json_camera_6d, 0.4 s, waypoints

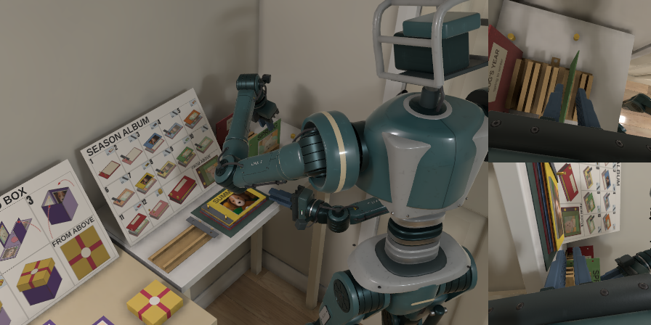R 88 95 1684, -85 -31 43, -8 -73 -68, 13. L 72 -121 1807, 27 51 82, 77 40 -50, 22. Base. Camera 1155, 0 -79 -62
{"right": {"position": [0.088, 0.095, 1.684], "rotation": [-0.519, 0.613, -0.595, -0.080, -0.728, -0.681], "gripper": 0.013}, "left": {"position": [0.072, -0.121, 1.807], "rotation": [0.582, -0.764, 0.278, 0.766, 0.400, -0.503], "gripper": 0.022}, "base": [0.000, 0.000, 0.000]}

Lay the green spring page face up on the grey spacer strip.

{"right": {"position": [0.088, 0.096, 1.684], "rotation": [-0.520, 0.612, -0.596, -0.079, -0.729, -0.680], "gripper": 0.013}, "left": {"position": [0.073, -0.106, 1.820], "rotation": [0.582, -0.765, 0.277, 0.766, 0.401, -0.502], "gripper": 0.022}, "base": [0.000, 0.000, 0.000]}
